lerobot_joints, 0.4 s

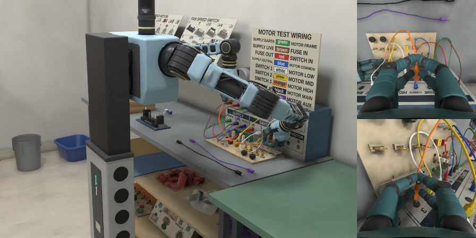R joints 56 40 -76 65 118 -56 -87, 553 -139 856, 7 71 -70, -3 71 71, 0, tips 18 -3 131, 19 7 132, -19 11 131, -19 -11 130. L joints 80 22 -78 94 81 -99 -21, 463 36 1018, 0 0 -100, 2 100 0, 0, tips 19 3 131, 19 -6 132, -19 -10 131, -19 11 131. Torso joints 747. Base. Camera -655 -1403 1437, 50 82 -27, 86 -51 1
{"right_j1.pos": 56.5, "right_j2.pos": 39.8, "right_j3.pos": -75.8, "right_j4.pos": 64.7, "right_j5.pos": 117.7, "right_j6.pos": -55.9, "right_j7.pos": -87.1, "right_grip.pos": 0, "right_thumb_x.pos": 18.1, "right_thumb_y.pos": -2.5, "right_thumb_z.pos": 131.1, "right_index_x.pos": 18.6, "right_index_y.pos": 6.6, "right_index_z.pos": 131.8, "right_middle_x.pos": -18.6, "right_middle_y.pos": 10.8, "right_middle_z.pos": 130.7, "right_ring_x.pos": -18.6, "right_ring_y.pos": -10.5, "right_ring_z.pos": 130.4, "left_j1.pos": 80.1, "left_j2.pos": 21.5, "left_j3.pos": -77.7, "left_j4.pos": 93.6, "left_j5.pos": 81.1, "left_j6.pos": -99.0, "left_j7.pos": -20.6, "left_grip.pos": 0, "left_thumb_x.pos": 18.6, "left_thumb_y.pos": 3.2, "left_thumb_z.pos": 130.7, "left_index_x.pos": 18.6, "left_index_y.pos": -5.9, "left_index_z.pos": 131.6, "left_middle_x.pos": -18.6, "left_middle_y.pos": -10.5, "left_middle_z.pos": 130.6, "left_ring_x.pos": -18.6, "left_ring_y.pos": 10.8, "left_ring_z.pos": 130.6, "t1.pos": 747.3, "forward.pos": 0.0, "left.pos": 0.0, "turn_left.pos": 0.0}

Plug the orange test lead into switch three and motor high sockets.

{"right_j1.pos": 57.3, "right_j2.pos": 38.3, "right_j3.pos": -75.4, "right_j4.pos": 61.7, "right_j5.pos": 117.8, "right_j6.pos": -57.4, "right_j7.pos": -88.2, "right_grip.pos": 0, "right_thumb_x.pos": 18.3, "right_thumb_y.pos": 24.5, "right_thumb_z.pos": 112.6, "right_index_x.pos": 18.6, "right_index_y.pos": -32.0, "right_index_z.pos": 101.1, "right_middle_x.pos": -18.6, "right_middle_y.pos": -26.0, "right_middle_z.pos": 104.0, "right_ring_x.pos": -18.6, "right_ring_y.pos": 25.7, "right_ring_z.pos": 104.8, "left_j1.pos": 80.1, "left_j2.pos": 21.5, "left_j3.pos": -77.7, "left_j4.pos": 93.7, "left_j5.pos": 81.1, "left_j6.pos": -99.0, "left_j7.pos": -20.6, "left_grip.pos": 0, "left_thumb_x.pos": 18.6, "left_thumb_y.pos": -23.3, "left_thumb_z.pos": 112.8, "left_index_x.pos": 18.6, "left_index_y.pos": 33.2, "left_index_z.pos": 101.1, "left_middle_x.pos": -18.6, "left_middle_y.pos": 26.2, "left_middle_z.pos": 104.7, "left_ring_x.pos": -18.6, "left_ring_y.pos": -25.9, "left_ring_z.pos": 104.6, "t1.pos": 747.3, "forward.pos": 0.0, "left.pos": 0.0, "turn_left.pos": 0.0}
